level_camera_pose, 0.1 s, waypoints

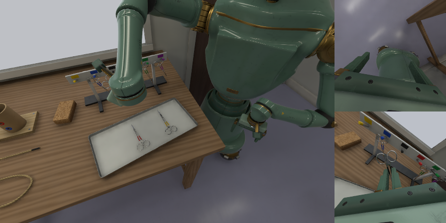R -186 365 413, -43 60 68, 45 -51 73, 9. L 386 683 393, 0 100 0, -86 0 51, 110. Camera 1299, -1 78 63, 100 2 0
R453591353457560568545449573009 L597671348500600500414500551110

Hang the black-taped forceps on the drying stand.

R453591358453548574571470564000
